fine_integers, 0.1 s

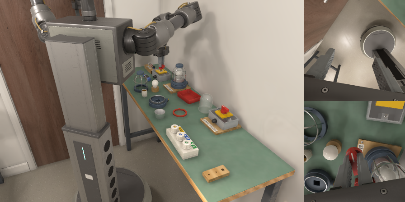R 518 -194 1014, -1 0 -100, 91 -41 -1, 12. L 419 310 1298, 0 0 -100, -38 -92 0, 72. Base. Camera -889 -639 1585, 81 30 -50, 34 -94 -2
51849,-19369,101382,-26318,-17027,85,1167,41883,31000,129826,30806,-6084,84,7193,0,0,0

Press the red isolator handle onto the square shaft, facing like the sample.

57365,-17674,100404,-27432,-15358,-35,48,41873,31026,129839,30799,-6082,80,7193,-2,0,2
